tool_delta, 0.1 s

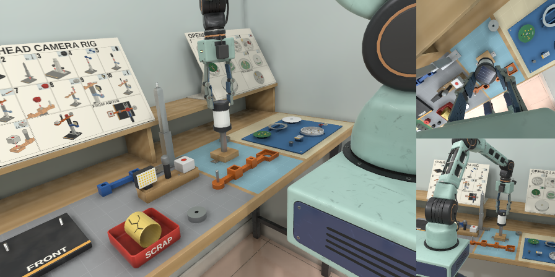R 21 179 825, 0 100 0, 91 0 41, 56. Base. Camera 1227, -3 35 94, 100 9 0

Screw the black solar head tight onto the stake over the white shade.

R500500502500499509494 B500500500
